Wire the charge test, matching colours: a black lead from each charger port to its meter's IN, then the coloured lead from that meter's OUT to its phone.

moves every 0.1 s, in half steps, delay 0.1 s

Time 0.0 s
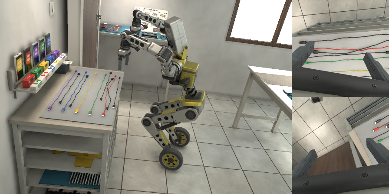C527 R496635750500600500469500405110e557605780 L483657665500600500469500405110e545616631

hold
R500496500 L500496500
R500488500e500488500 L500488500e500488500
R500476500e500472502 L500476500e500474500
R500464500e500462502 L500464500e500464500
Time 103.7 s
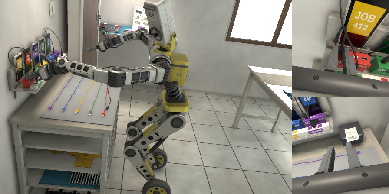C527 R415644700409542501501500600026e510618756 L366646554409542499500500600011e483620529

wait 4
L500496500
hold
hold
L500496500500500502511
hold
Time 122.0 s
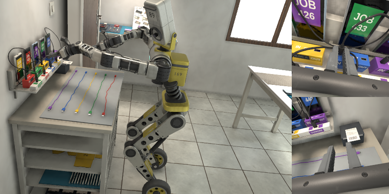C527 R416644700409541500500500600026e510614756 L365645638408539500500500600011e466620587

L504550499
hold
L504540499
L502528500
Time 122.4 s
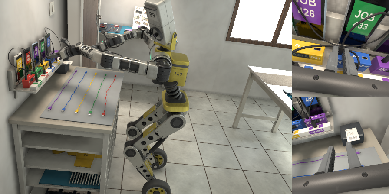C527 R416644700409541500500500600026e510614756 L365646638408539500501500600011e466621587

L502516500501498492500
L500508500
L500500500499500496500
hold
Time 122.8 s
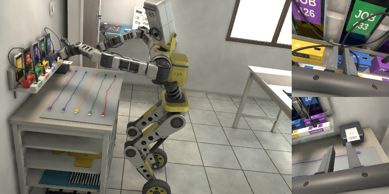C527 R416644700409542500500500600026e510614756 L365646638409541500500500600011e466620587

L500498500
hold
hold
hold
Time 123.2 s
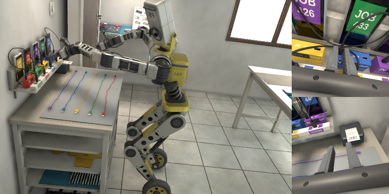C527 R415644700409542500500500600026e511614756 L365646638409542500500500600011e466620587

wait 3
L500498500500500502511
hold
L500500498500500500500
hold
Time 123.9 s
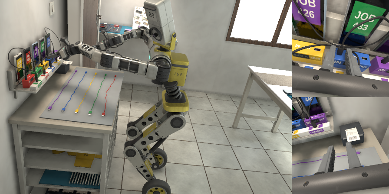C527 R415644700409542500500500600026e510614756 L365645638409541500500500600022e466620587

R498502500502500498500 L506498499
R496506503505496495500 L514494502
R494512503509492492500 L529488501498500498500
R491520506514488487500 L545482500495504497500
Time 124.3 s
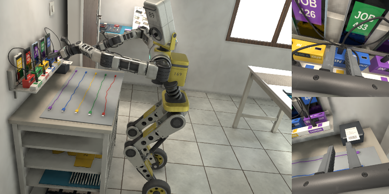C527 R415645700410544499497497600026e510614756 L367645638409541500500500600022e466618584

R489524506519484482500 L557482500491508493500
R487524508521482482500 L565488501486512488500
R487526508521482482497 L569496502479516483500
R487526508521482482500 L571502500477520482500e506466464
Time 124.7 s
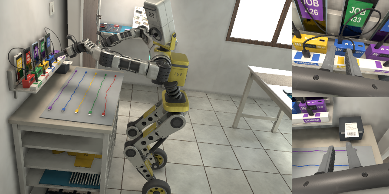C527 R412650702417555496484484597026e508612754 L380641638412547503508509599022e466612574

R487526508521482482500 L569508498476520480503
R489526508521482482500e482482487 L562512493474520480500
R490526510521482480500e482482487 L550518481474520480500
R490526510521482480500e479480483 L532524462476520480500
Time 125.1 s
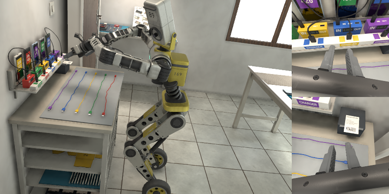C527 R410656703426567495468472591023e504609752 L395643637420560505525525594025e467607567

R488526510521482482500e477484482 L516530449476520480500
R488526510521482482500 L508532440474520480500
R490526510523482482500 L506532438475520482500
R490526510523480482500 L503532437477520482500
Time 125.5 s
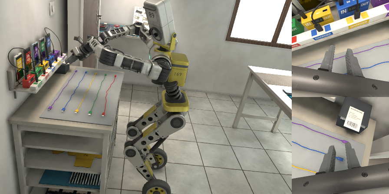C527 R407661705436577496454465581023e500606749 L398649627430571505541535584025e469607560

R490526510521482482500 L503532435476520480500
R488526512521482482500 L503532435476520480500
R488524512521482482500 L505532436475520482500
R488524512521482480500 L505532434475520482500
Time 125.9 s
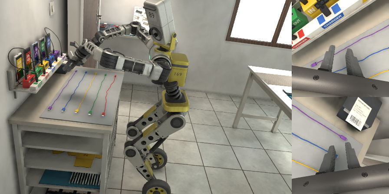C527 R404668708449586502436460565023e492605742 L399657611443582500561542567025e471608551

R490524512521482480500 L503532435475520482500
R490524510521482482500 L503532435477520482500
R488522510521482482500 L505532434476520480500
R488522510521482482500 L505530432474520480500
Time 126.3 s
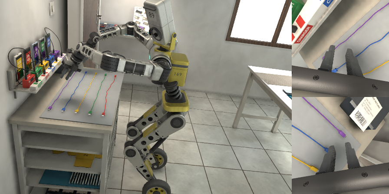C527 R402673710461591511422461549023e485606735 L400664597454589492576543548025e473610547

R488524510521482482500 L503530435475520482500
R487524508521482482500 L503530435475520482500
R487522506521482482500 L503530435475520482500
R489522506521482482500 L499532437477520482500
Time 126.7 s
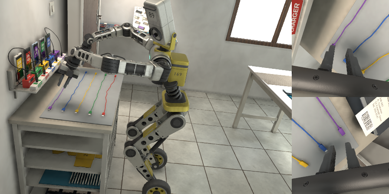C527 R399677712471594520412466533023e480607729 L401670584464592483587539530025e473611545

R487522506523482482500 L492536442477520482500
R485524507524482484500 L483542450475520482500
R485522507522482484500 L475544458475518482500
R487520508519482482500e479534459 L472544464477518482500
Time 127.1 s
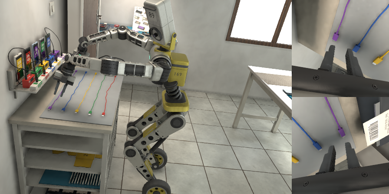C527 R396683714481592534404475513023e472613716 L399679570475592469596529507025e471616549

R489516506516486485500 L477536470481516485500
R492512503510490490500 L484526478486512490500
R496506501508494497500 L490514490491506495500
L495504497
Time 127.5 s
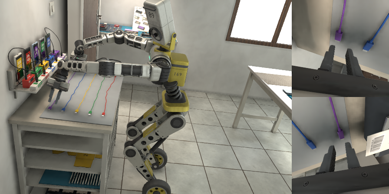C527 R394686715486590542401484501023e469618710 L394686564481589459598519494025e468621556

hold
hold
hold
R496506499 L494506503500498500500
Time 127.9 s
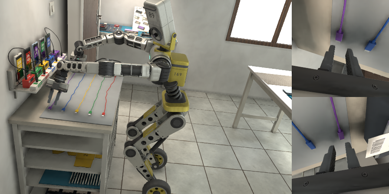C527 R394687715486589543401484500023e469618710 L394686564481589459598518494025e468621556

R491514495500502500500 L491516508500496500500
R488524492 L488524512500494500500
R488528492500502498500 L486528513500492500500
R491526495 L490526510502494500500
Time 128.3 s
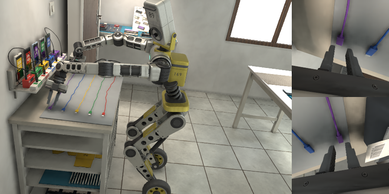C527 R393690714486589543401484501023e468621707 L392689565482589458598518497025e467624561

R496520499 L495520505
R500510500 L498512500500500502500
R500506500 L500508500
hold
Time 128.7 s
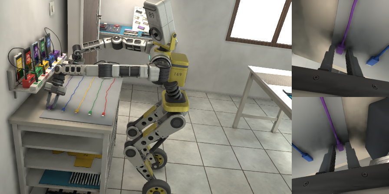C527 R391694713487590543401485502023e467626703 L391694566483589458598519499025e466628565

hold
R500504500500500500488 L500502500500500500489
hold
hold
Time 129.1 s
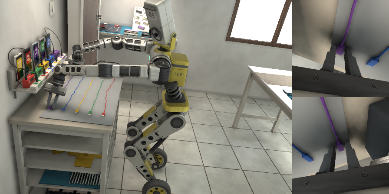C527 R391694713487590543401485502012e467626703 L391694566482589458598519499016e466627565

hold
L500502500500502498500
R500502502500494498500 L500504500499508494500
R500502502501486494500 L500504500499516492500
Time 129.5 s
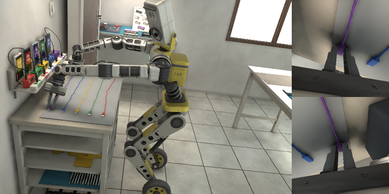C527 R391694713487590543401485502012e467626703 L391694566482589458598518498016e466628565

R500504502502478489500 L500504500496524490500
R500504500502476489500 L500506500496528487500
R500504500502476487500 L502506500497530484500
R502504500502476487500 L502508500498530486500
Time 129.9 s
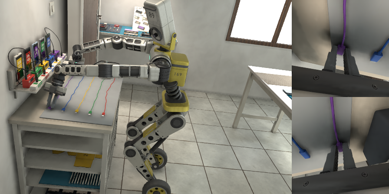C527 R391694713487590541402493483012e467626704 L390694567482590460597509477016e466627565

R502506502502476489500 L502508500498530486500
R502506502502478489500 L502508500496526487500
R502508502501486492500 L502510498498516490500
R500510502 L502512498499508494500
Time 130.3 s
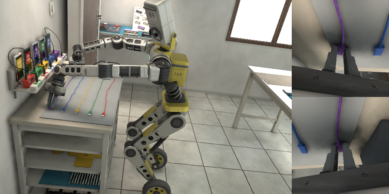C527 R391694713486591540405500468013e467625704 L390694567482591462592501460016e466628565

hold
L504510499
R502508502500500500494 L504508499500500498492
R502508502500500500494 L504508499500500498492
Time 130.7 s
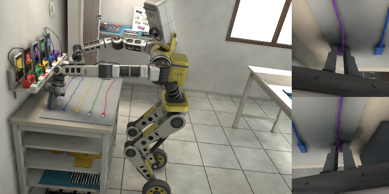C527 R391695713486591540405500468012e467626704 L390695567482591462591501459016e466628565

R500508500500500498494 L504508497500500498492
hold
hold
hold
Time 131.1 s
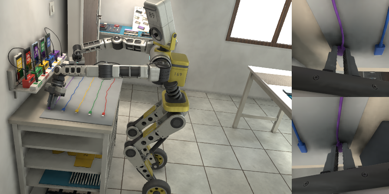C527 R391695713487591540405500468012e467626704 L390695567482591462591501458015e466628565

R504502499500502500500 L506500501500498500500
R508494497498502500500 L509490505500496502500
R513480492494504503500 L511476506502492510500
R514466487489508506500 L512464510505488517500
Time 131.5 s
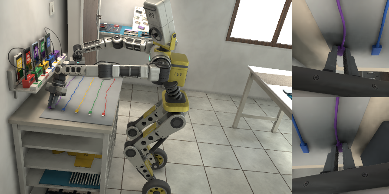C527 R392694713487591539405500469012e467625706 L391693567481590462592502460015e466627563

R513462484483512507500 L510460512506484523500
R511462482481514507500 L507462515507480527500e513460467
R508462478479516508500 L503466518507480529500
R504462477477516510500 L501466520507480531500
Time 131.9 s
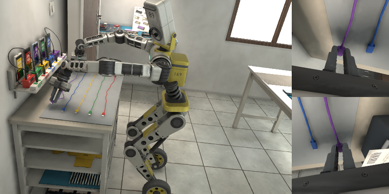C527 R395684708484595527403489480012e471616715 L393684571467587462594524475015e469617553

R502464477477516510500 L501466520507478531500
R502464477479516508500 L501466520507478529500
R502464475479516508500 L499466520507480529500
R502464475479516510500 L500466522507480529500
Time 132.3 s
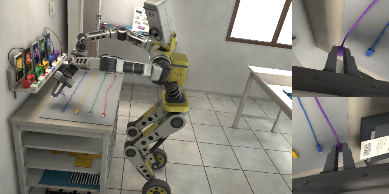C527 R396677704481597515402481493012e473612719 L394677575456580461589544489015e470613551

R502462477479516510500 L502466522511478527500
R502462477477514510500 L504468524516480524500
R502462477477514510500 L504468522520480523500
R502462475479516508500 L502466524522480521500
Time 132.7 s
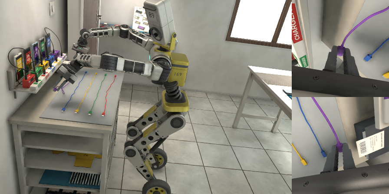C527 R396667698473596500404473510012e477609726 L394669580445574461577563511015e471610550

R502462475479516508500 L502468524524480520500
R500462476479516510500 L504468522526480520500
R500462478479516510500 L504468522526480520500
R502460477477514510500e515484518 L504468524523480518500
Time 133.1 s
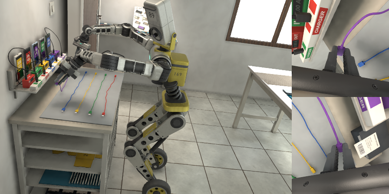C527 R396660693467594490408470525012e480607729 L395663585440572465565569531015e472609549

R502460477477514510500 L504468524523480518500
R502462477479516510500 L502466524524480520500
R500460478479516510500 L502468522524480520500
R500460478479516510500 L504466524524480520500
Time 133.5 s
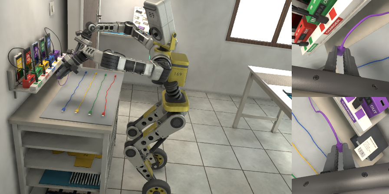C527 R397650688457588478415469542012e484604734 L396654591434568469546569556015e472607549

R500460478477514510500 L504466524524480520500
R500460478477514508500 L504468524526482520500
R501460480479516508500 L504468522526482520500
R500460478479516510500 L503466520523480518500
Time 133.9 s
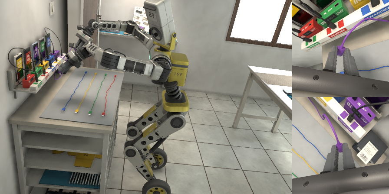C527 R397642683449581470422471555012e486603736 L396648595429564471528564572015e472606550

R500458478479516510500 L504466522523480518500
R501460480479514510500 L502466524524480520500
R501460480479514510500 L504466522524480520500
R501458480477516510500 L504466522524480520500
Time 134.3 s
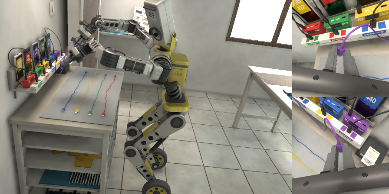C527 R397633678440572465431476568012e489602738 L397640600424558471507552585015e472606552

R503458479477516510500 L503466520524480520500
R501460480479516510500 L503468520524480520500
R499460480479516510500 L499470520524480520500
R495464481479514510500e506486499 L493476519524480520500
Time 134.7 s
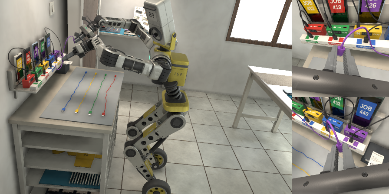C527 R397624674430561462442483580012e491600740 L398633605420552469486535593015e471605555

R484476480479514510500 L485486521523480518500
R474488480479516510500 L477494518523482518500
R468498481479516508500 L470502517524482520500
R467500483481514507500 L470504515521484519500
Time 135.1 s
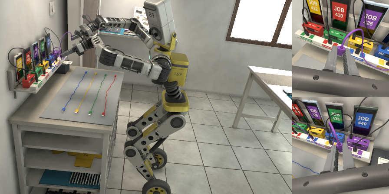C527 R393619669422549462452493588012e491598738 L394630609418546466468514594015e469606561

R474500488485510507500 L478502512516488513500
R485502493491506506500 L485500509512492508500
R491500497494504503500 L495502505505496503500
L498502500
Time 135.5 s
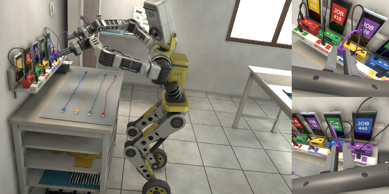C527 R388619667417542463459500591012e487600736 L389631611417542463459500591015e467609567

hold
L500500500500500500500
B500500499
B500500492
B500500477
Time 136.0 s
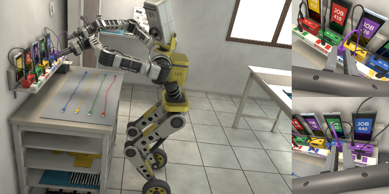C527 R388619667417542463459500591012e488600736 L389631612417542463459500591015e467609567

B500500461
R501500504 L501498504 B500500448
R503500504 B500500439
L500500502 B500500433
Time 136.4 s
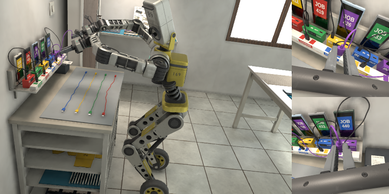C527 R393619685414542472469500595012e499600742 L388631629414542472470500595015e460609577

L500500502 B500500432
R500500500 B500500436
B500500444
B500500455
